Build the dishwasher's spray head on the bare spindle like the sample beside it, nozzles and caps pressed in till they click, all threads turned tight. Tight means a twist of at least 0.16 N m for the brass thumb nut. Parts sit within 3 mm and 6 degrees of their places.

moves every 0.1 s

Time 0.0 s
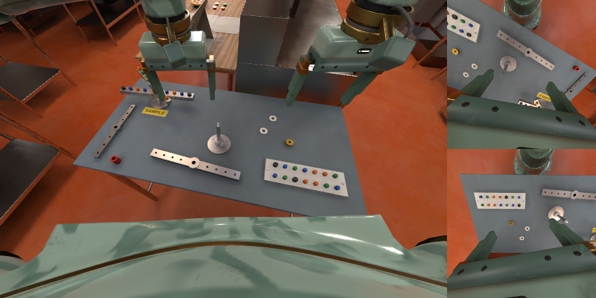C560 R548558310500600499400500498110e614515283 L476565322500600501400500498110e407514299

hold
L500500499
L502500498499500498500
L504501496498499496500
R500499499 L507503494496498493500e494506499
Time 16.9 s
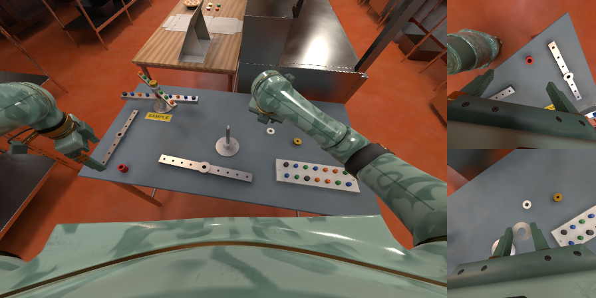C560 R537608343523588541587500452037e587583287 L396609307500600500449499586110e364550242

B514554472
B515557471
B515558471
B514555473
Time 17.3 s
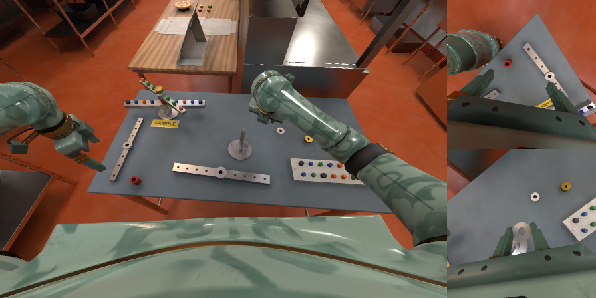C560 R538608343523588541587500452037e588583287 L396610307500600500449500586110e365550241

B513551474
B512545477
B510539480
B507531484
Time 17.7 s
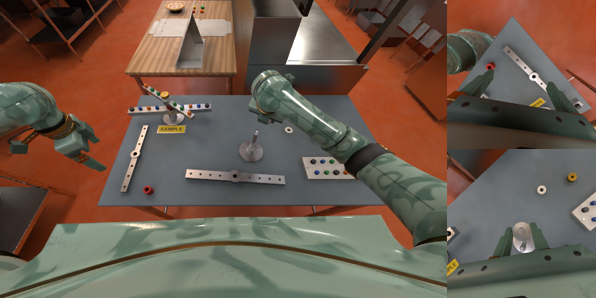C560 R538608343523588541587500452037e586583286 L396610307500600500449500586110e364550242

B505522489
B503511494
hold
hold
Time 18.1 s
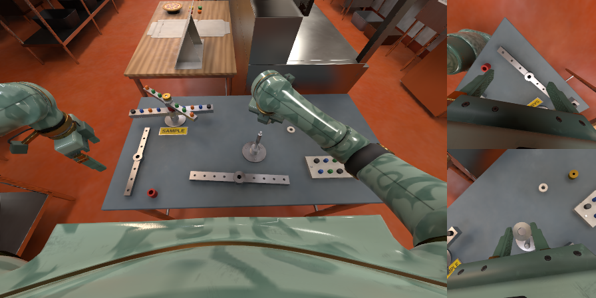C560 R537608343523588541587500452037e585583286 L396609307500600500449500586110e361550244

hold
hold
hold
hold
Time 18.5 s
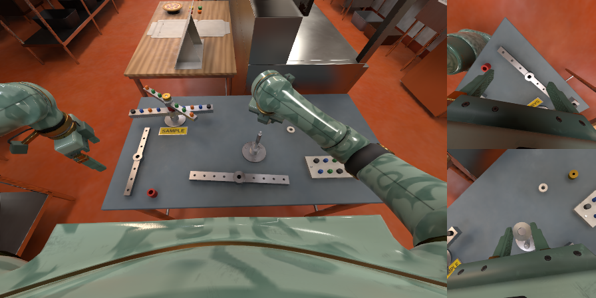C560 R537608343523588541587500452037e585583286 L396610307500600500449500586110e362550244

hold
hold
hold
R499504499
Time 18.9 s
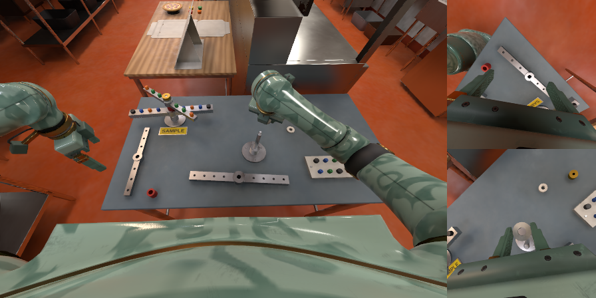C560 R537608343523588541587500452037e585583286 L396609307500600500449500586110e362550244

R499507498
R500506498
R500502499
R500500500
hold
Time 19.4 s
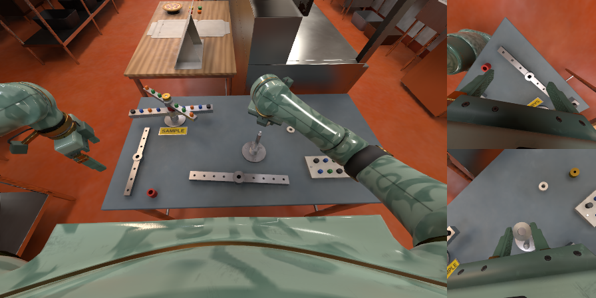C560 R537610343523588541587500452037e585584286 L396609307500600500449500586110e362550244

hold
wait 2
R495501491
R490503482e500499500
R488505479e503495503
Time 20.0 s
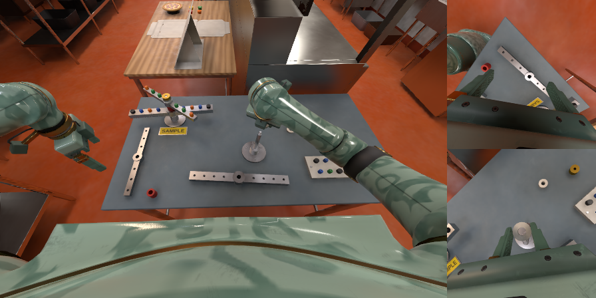C560 R535611339523588542588500452037e585584285 L396610307500600500449500586110e362550244

R490507481e504493505
R495512489e504495503
R499514496e503499499
R500514499
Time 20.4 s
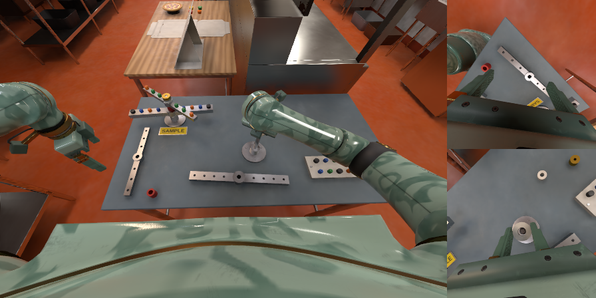C560 R532615334523588541587500451037e586582286 L396609307500600500449500586110e362550244

R500511499
R500506500
R500502500
hold
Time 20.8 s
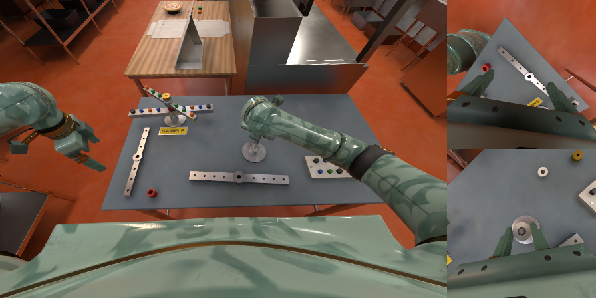C560 R532618334523588541587500452037e586583285 L396609307500600500449500586110e362550244

hold
R500508500
R500517500
R500524499
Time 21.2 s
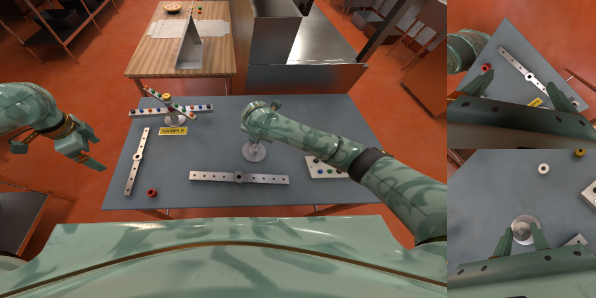C560 R532623334523588541587500451037e586584284 L396609307500600500449500586110e362550244

R500528499500500500500
R500532499
R500531500
R500526500
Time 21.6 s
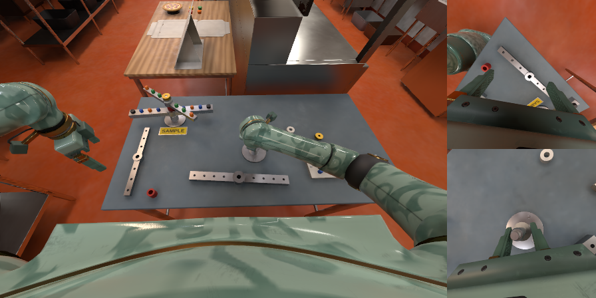C560 R532637334523588541587500451037e586588281 L396609307500600500449500586110e362550244

R500520499
R500514499
R500508500
hold
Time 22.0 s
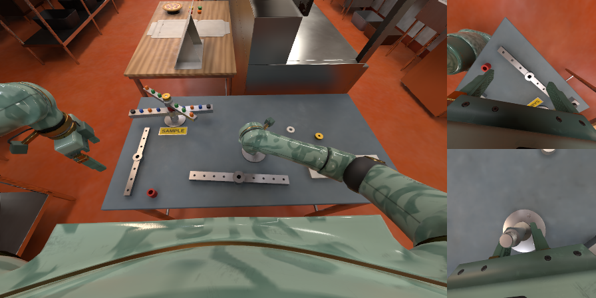C560 R532642334523588541587500451037e585589280 L396609307500600500449499586110e362550244

hold
R500501499500500500516
hold
hold
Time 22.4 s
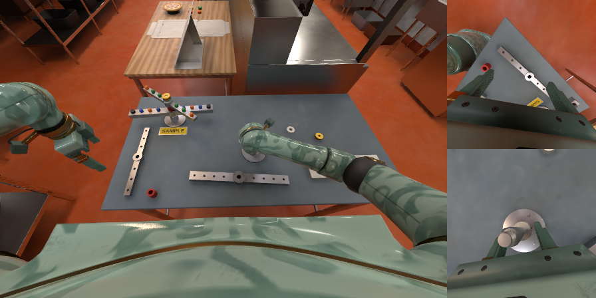C560 R532642334523588541587500451053e585589280 L396609307500600500449500586110e362550244

hold
hold
R501499500
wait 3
R500490500
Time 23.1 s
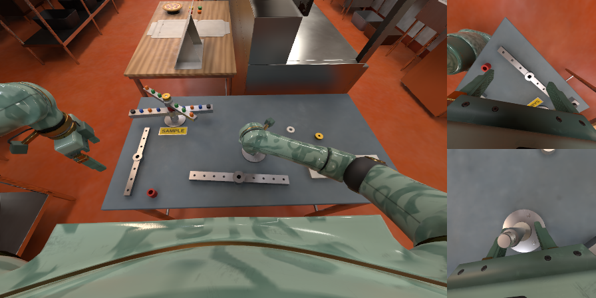C560 R532642334523588541587500451053e585589280 L396609307500600500449500586110e362550244

R499480499500501501509
R496474495498505501500
R493473490496509502500
R489482486495513503500
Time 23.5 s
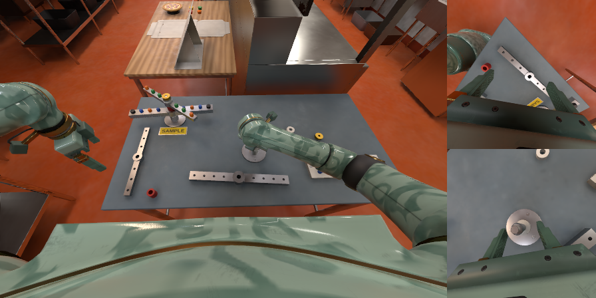C560 R531632332524590537584500446062e584588281 L396609307500600500449500586110e361550244

R487493483495516504500
R486499482494517505500
R486501482494517505500e487501505
R485503481495517505500e492494510
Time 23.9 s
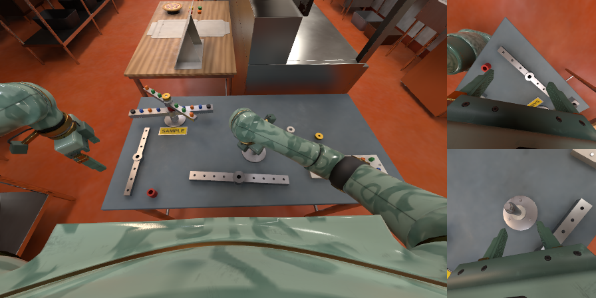C560 R525630325525594523568500427062e577590282 L396609307500600500449500586110e362550244

R485503482495517505500e496490512
R486503483495517506500e497490511
R486504483496517507500e497494506
R485504482497517507500e496500501
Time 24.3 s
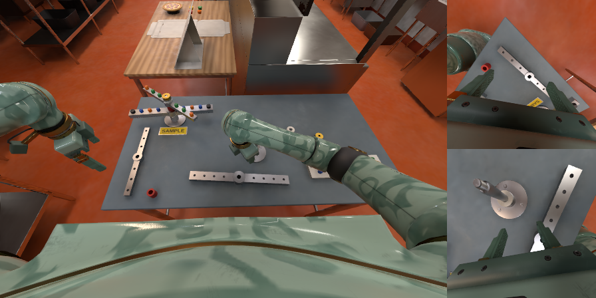C560 R518632317521597512548500412062e575587286 L396609307500600500449499586110e362550244

R485504482497517507500
R485505483497517507500
R485505484498517507500
R484506484498517508500
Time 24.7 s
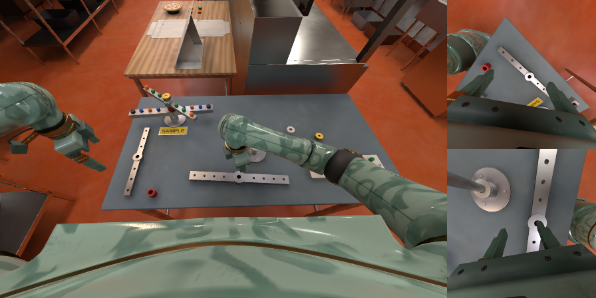C560 R512634310513599503523500403062e573589285 L396609307500600500449500586110e362550244

R484506484498516508500
R485505485499516507500
R487504486500514506500e498511488
R491503490500510505500
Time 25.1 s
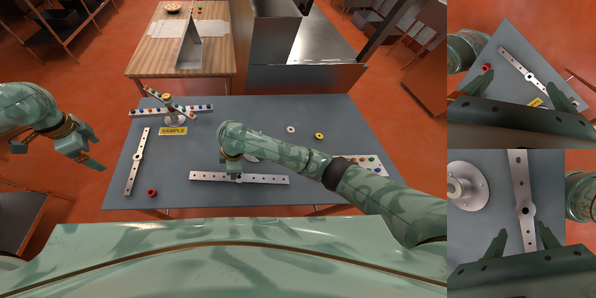C560 R505636304503600500500500400062e572593281 L396609307500600500449500586110e362550244

R494502493500506503500
R497501497500503501500
hold
hold
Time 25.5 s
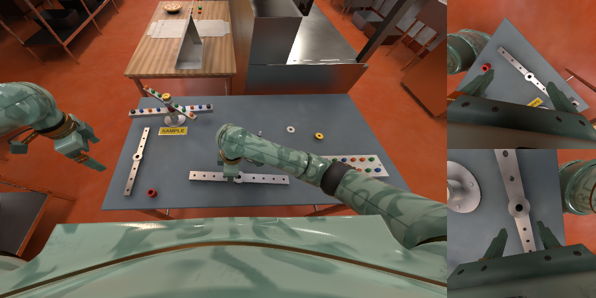C560 R504637302500600500494500400062e572594279 L396609307500600500449500586110e362550244

hold
hold
R500507499
R499514498500499500500
R498518498
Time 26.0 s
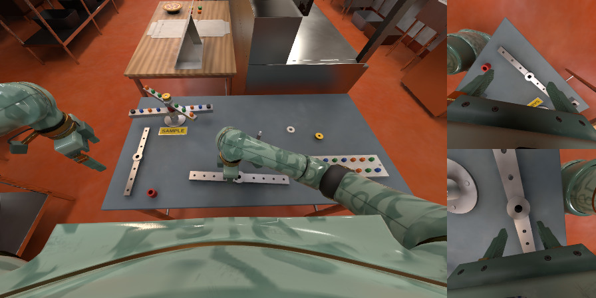C560 R503641302500600500495500400062e571595278 L396609307500600500449500586110e362550244

R499518498
R500518499
R500517499
R500515500
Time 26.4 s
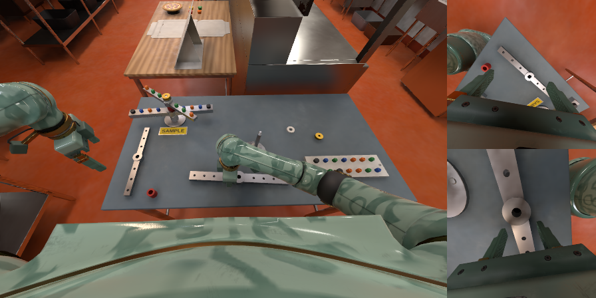C560 R503649301501600500495500400062e570598275 L396609307500600500449500586110e362550244

R500511500
R501506500
R500502499
hold
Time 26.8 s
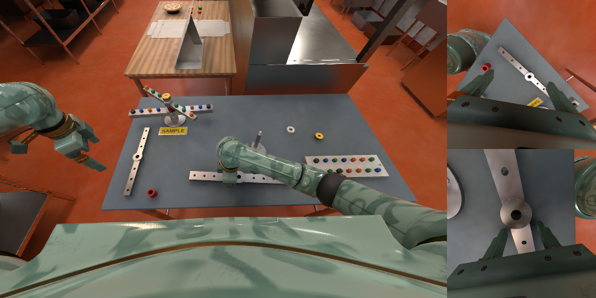C560 R503651301500600500495500400062e570599274 L396609307500600500449500586110e362550244

hold
R500499500501500500460
R500499500500500500460
R501500500500500500460
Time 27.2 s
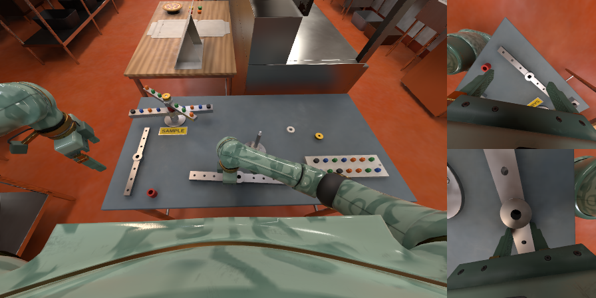C560 R503651301500600500495500400035e570599274 L396609307500600500449500586110e362550244

R501500500500500500490
R501500500500500500490
R500500500500500500490
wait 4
R500489500
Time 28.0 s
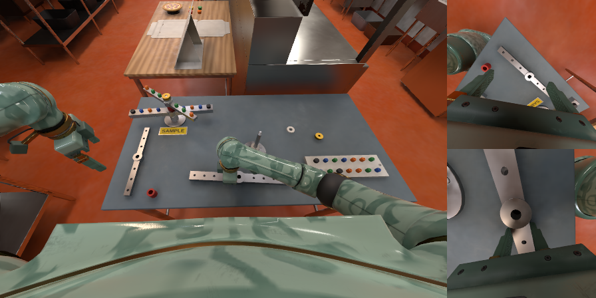C560 R503651301500600500495500400036e570599274 L396609307500600500449500586110e362549244

R501476501
R502460504
R503448509
R505445517500499500500e504474529
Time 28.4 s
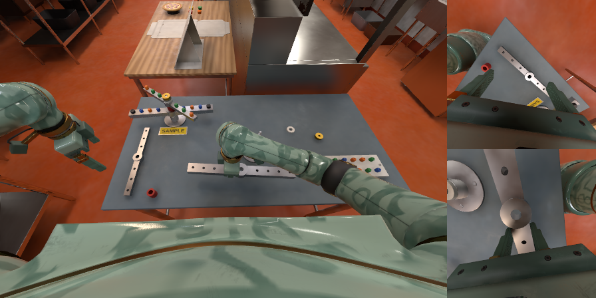C560 R504633304500600500495500400036e572594280 L396609307500600500449499586110e362550244

R507448524499498500500
R510453531499498500500
R513458537500498500500
R516464543e505474519
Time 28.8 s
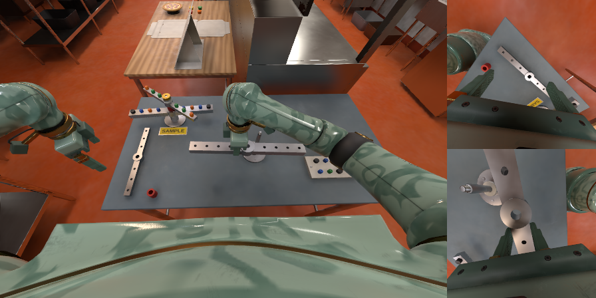C560 R509615318500600500498500400036e575580292 L396610307500600500449500586110e362550244

R517471546500498500500e501479515
R517482546e501479513
R516490544501498499500e499484510
R513498533e496494505
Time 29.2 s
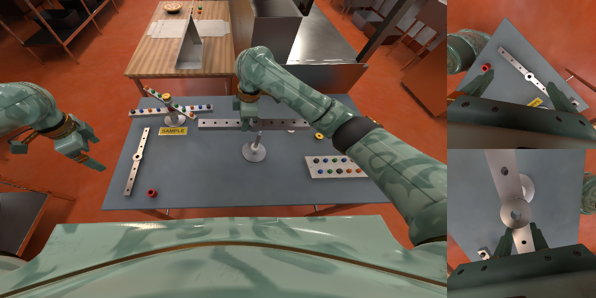C560 R516608337500600499502499400036e575572298 L396609307500600500449500586110e362549243

R507504518e496502500
R503504507e497502499
hold
hold
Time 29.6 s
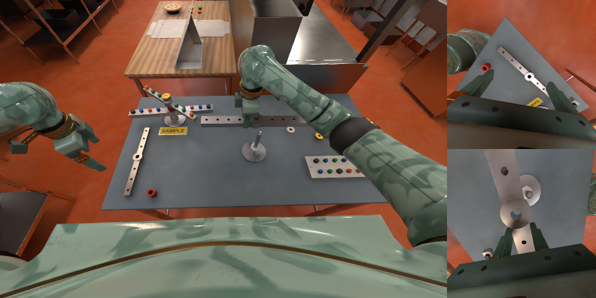C560 R517610341500600500501500400036e573573298 L396609307500600500449499586110e362550244

hold
hold
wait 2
R505499492
R510500484
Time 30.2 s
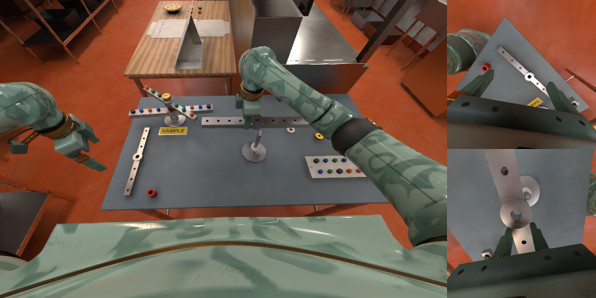C560 R519610338500600500501500400036e575573297 L396610307500600500449500586110e362550243

R513503481
R511506483
R506511490
R502513497
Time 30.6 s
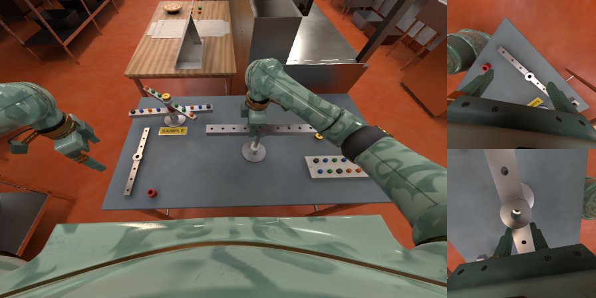C560 R522614333500600500501500400036e581576294 L396609307500600500449500586110e361550244

R501512499
R501510500
hold
R500500499
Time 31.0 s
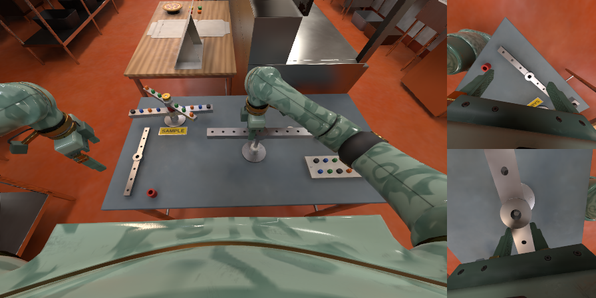C560 R522618333500600500501500400036e580578292 L396609307500600500449500586110e361550244

hold
hold
hold
R500506500
R500514500e495512493
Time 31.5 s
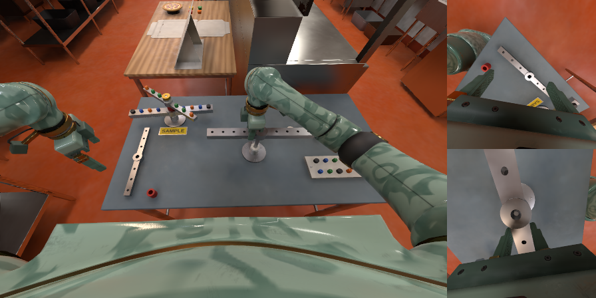C560 R522619333500600500501500400036e580579291 L396609307500600500449500586110e361550244

R500521499
R500526499
R501528500
R501528499
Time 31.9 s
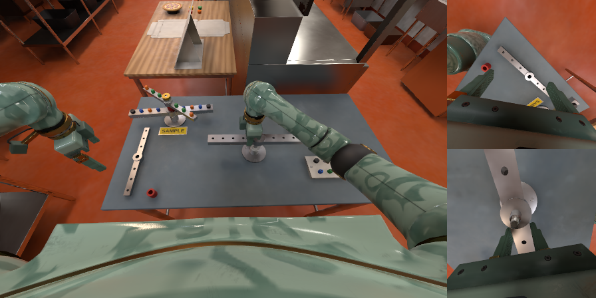C560 R522630333500600500501500400036e577586287 L396609307500600500449500586110e362549244

R500523499
R500516499
R501510500
R501506500
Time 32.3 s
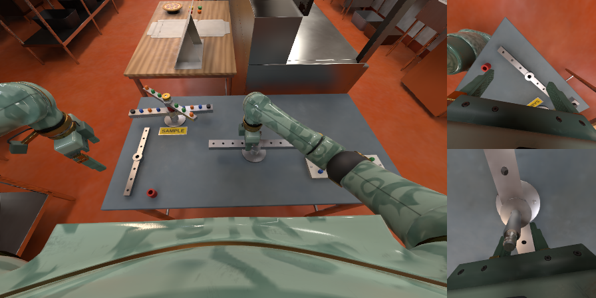C560 R522638333500600500501500400036e576589284 L396609307500600500449500586110e362549244

R500502499
R500500499
hold
hold
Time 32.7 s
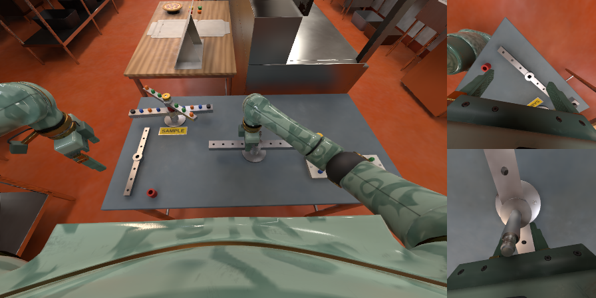C560 R522639333500600500501500400036e576589284 L396609307500600500449500586110e362549244

R501500500500500500516
hold
hold
R500500499
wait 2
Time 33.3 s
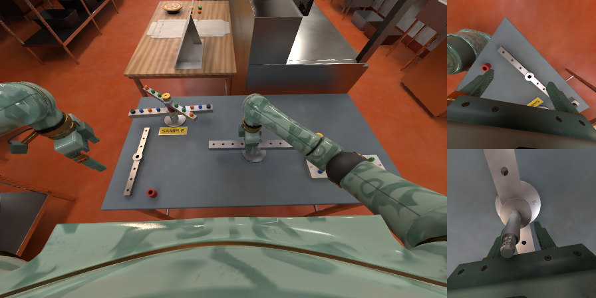C560 R522639333500600500501500400052e576589284 L396609307500600500449500586110e362549244

hold
hold
R500490500
R500477500
R500462500
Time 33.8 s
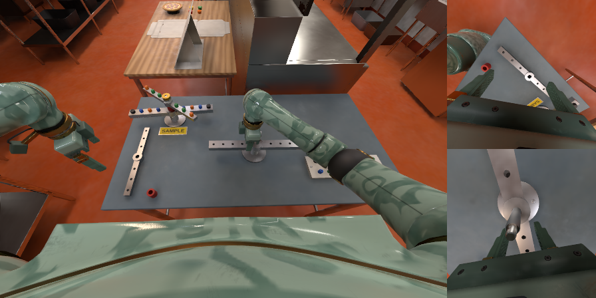C560 R522633333500600500501500400052e577588285 L396609307500600500449500586110e362549244

R500451500500500500482
R501446500
R506449499e513470517
R523468495499503500500e525480503
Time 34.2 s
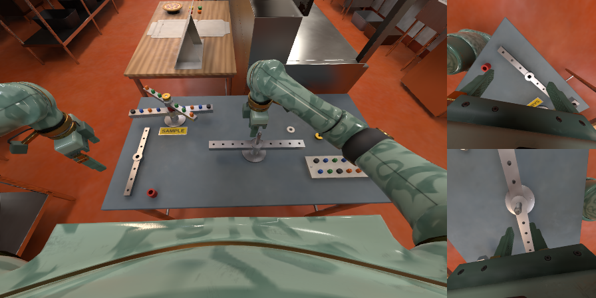C560 R524612333500600501501501400034e582577293 L396610307500600500449500586110e362550244

R542491492499506500500e537493487
R553505490499507500500e542502476
R555512490500507500500
R553515491500507500500
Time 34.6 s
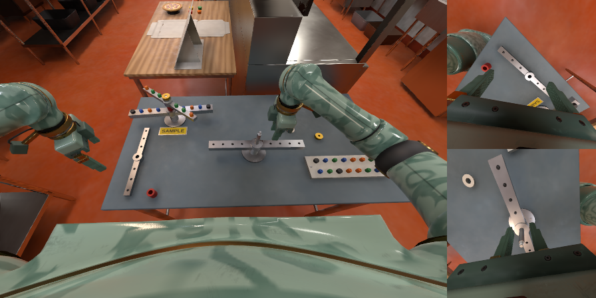C560 R546615329500600501491501400034e598576284 L396610307500600500449500586110e361550244

R551517491499507500500
R551518491499507500500e528505466
R551519491500506499500e525505466
R551521491500506499500e523502466
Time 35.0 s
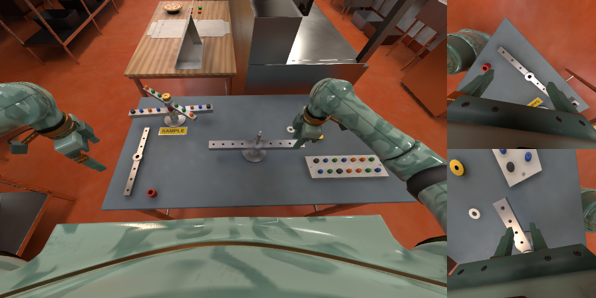C560 R568623325500600500481500402034e610578269 L396609307500600500449500586110e361549244

R550522491500507499500e521499468
R549523491500507500500e518498470
R547524491500506500500e515498472
R544525493500505499500
